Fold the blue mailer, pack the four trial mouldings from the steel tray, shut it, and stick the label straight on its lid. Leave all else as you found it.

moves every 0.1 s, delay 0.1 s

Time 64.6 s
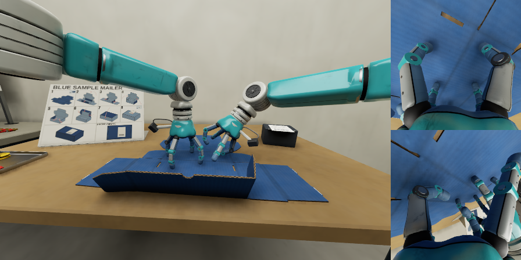C515 R514539354438578506422438508033t500477611i596500609m500523611r404500609e593489295 L489549349500600500410500543106t500560623i560500623m500440623r440500623e440481298 E500514

R527485497
R529491497
R530496497 Li493500501r500500501
R531498497
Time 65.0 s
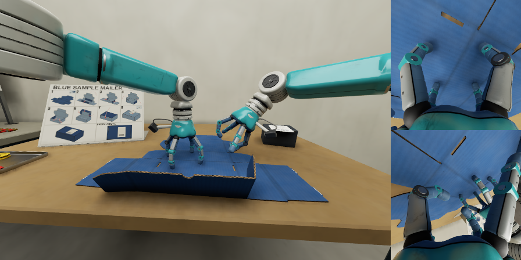C515 R527535353438578506422438508033t500477611i596500609m500523611r404500609e602487291 L489549349500600500410500543106t500560623i560500623m500440623r440500623e440481298 E500514

R535492495
R539485492500500499500e528488485 Lm500504501
R538486486499500494500e527482484
R534492481499500489500e522480487
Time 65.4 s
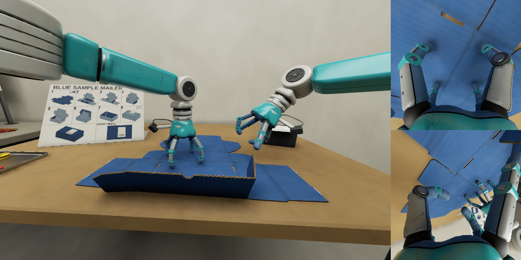C515 R544530348443582506419443508033t500477611i596500609m500523611r404500609e613483285 L489549349500600500410500543106t500560623i560500623m500440623r440500623e440481299 E500514

R529498479498499486500
R525502478498499484500
R523504478498500483500
R522505478498500483500
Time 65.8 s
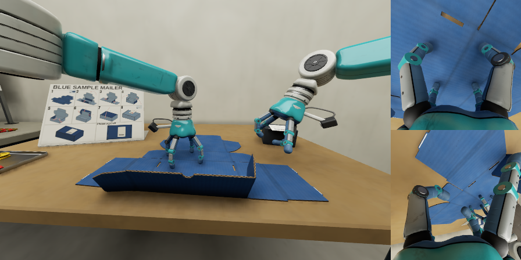C515 R556531338464593504407464509033t500477611i596500609m500523611r404500609e620475281 L489549349500600500410500543106t500560623i560500623m500440623r440500624e439481299 E500514

R523506477498500484500
R523510476498500485500 Lr501500500
R521521477498500490500
R517530479499500495500
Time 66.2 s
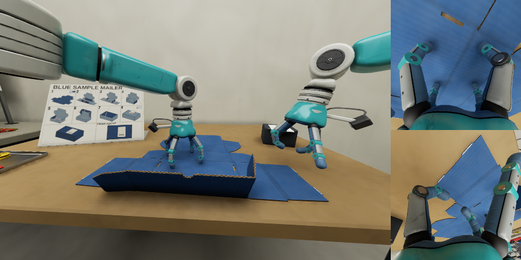C515 R565539328481598502402481510033t500477611i596500609m500523611r404500609e624472277 L489549349500600500410500543106t500560623i560500623m500440623r440500623e440481299 E500514

R510530486 Lr501500500
R504524493e502507498 Lr501500500
R499518498 Li492500501m500505501
R499512500
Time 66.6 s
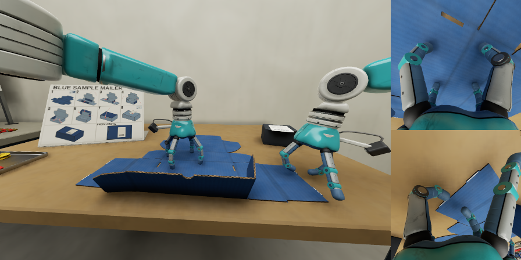C515 R567549326482598502402482510033t500477611i596500609m500523611r404500609e626476275 L489550349500600500410501543106t500560623i560500623m500440623r440500623e440482298 E500514

R500509500
R499505501
R496502501
R494502500t500499501
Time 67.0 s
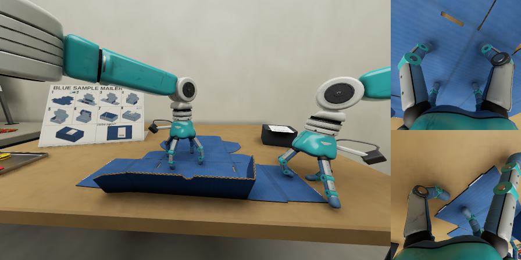C515 R566551326482598502402482510032t500478610i596500609m500523611r404500609e625478276 L489550349500600500410501543106t500560623i559500623m500440623r440500623e440482298 E500514

R492501500
R491501500t500498502
R494501501 Li493500501
R497501500t500498503
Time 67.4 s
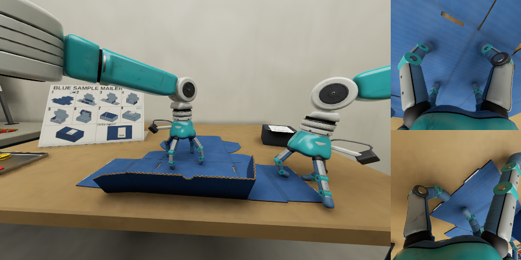C515 R564551326482598502402482510032t500477610i596500609m500523611r404500609e624478277 L489550349501600500410501543106t500560623i559500623m500440623r440500623e440482298 E500514

Lr502500501
hold
R500502500
R505501499
R510498499t500498503
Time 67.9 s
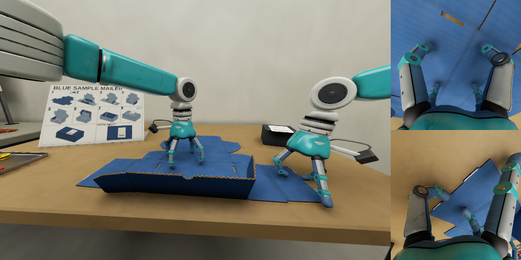C514 R564551326482598502402482510032t500478611i596500609m500523611r404500609e624478277 L489550349501600500410501543106t500560623i559500623m500440623r440500623e440482298 E500514

R508480500
R501462505500500500500t500497502
R487467518t500500499
R476484532t500501498
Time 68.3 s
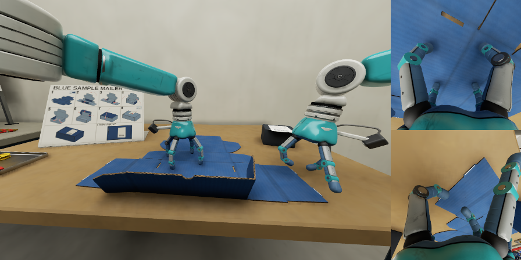C514 R564540329482598502402482510035t500475613i596500609m500523611r404500609e623474277 L489550350501600500410501543106t500560623i559500623m500441623r440500623e440482299 E500514

R469497539i501500499e463503531
R468502540500499500500
R470508538 Li494500502r503500500
R473514534
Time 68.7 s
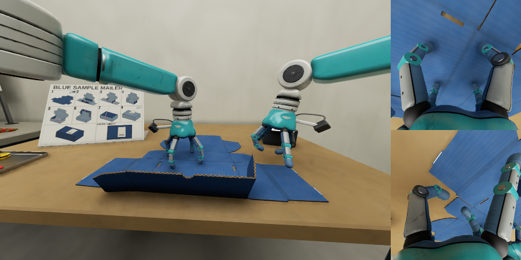C515 R551540345482598501402482509033t500476611i595500609m500523611r404500609e606477290 L489549349501600500410501543106t500560623i559500623m500441623r440500623e440481299 E500514

R482519521
R492520508
R499517501
R499512500
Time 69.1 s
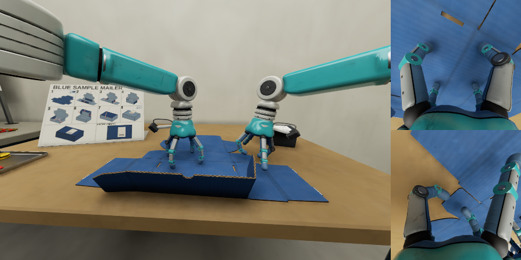C515 R546549351482598501402482509033t500476611i595500610m500523611r404500609e598482293 L489549349500600499410501543106t500560623i559500623m500441623r440500623e440481298 E500514

R499508500
R500505500 Li494500501
R500504500 Lr503500501
hold
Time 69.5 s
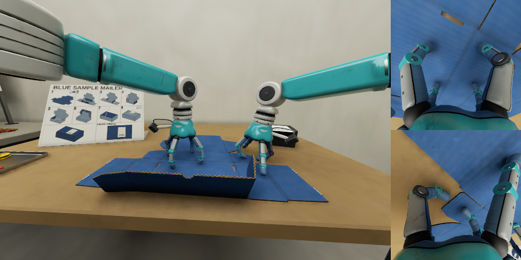C514 R546551351482598502402482509032t500478610i595500610m500523611r404500609e598484294 L489549349500600499410501543106t500560623i559500623m500441623r440500623e440482299 E500514

Rt500499502 Lm500504500
Li495500501
hold
R497502500t500498503
R493501501 Lr503500501
R491501501 Lm500502501
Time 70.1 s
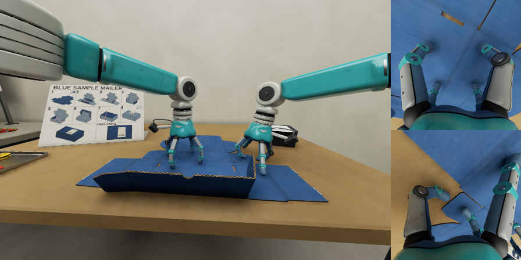C514 R545551351483598502402482509032t500478610i595500610m500523611r404500609e597484294 L489549349500600500410500543104t500560623i559500623m500442623r440500623e440481299 E500514

R491502500t500498503
R494502500
hold
Li496500501m500501501
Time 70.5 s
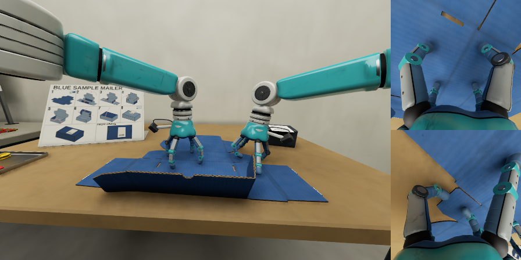C514 R543550352483598502402483509034t500475612i595500610m500523611r404500609e595484295 L489549349500600500410500543104t500560623i559500623m500442623r440500623e440481299 E500514

R497503499
hold
R497500499500500505500t500501501 Lm500500501
R497497499500500508500
Rt500502500
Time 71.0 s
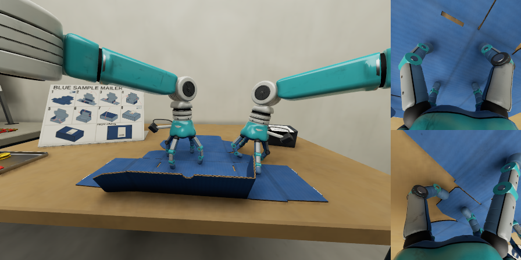C515 R543550352479598502403479510035t500474613i595500610m500523611r404500609e597484294 L489549349501600500410501543104t500560623i559500623m500442624r440500623e440481299 E500514

R497499499500499503500t500503500
Rt500504499 Lm500499500
R497500500500500501500
R497499500500500502500t500505498 Li497500501
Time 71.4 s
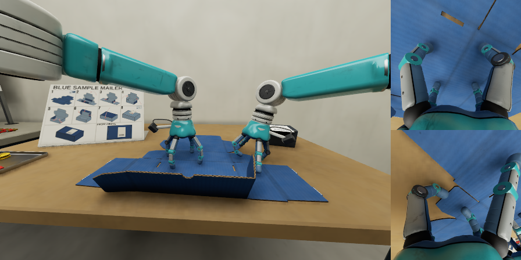C515 R542549352476597502403476509036t500474613i595500610m500523611r404500609e598485293 L489549349501600500410501543104t500560623i559500623m500442624r440500623e439481299 E500514

R498496499501500508500t500506498 Li497500500m500498500
R498493499501500514500t500506497
R498493499501500512500t500507497
Rt500507496e505499498 Lm500498500
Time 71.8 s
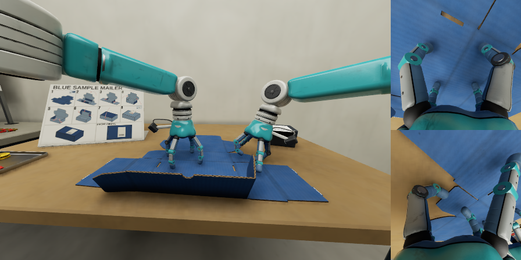C515 R543548352465593503407465509035t500474613i595500610m500523611r404500609e603487291 L489549349501600500410501543105t500560623i559500623m500442623r441500623e439481299 E500514

Rt500507496
R495498500t500507496 Lm500497500
Rt500507496 Li497500501
hold
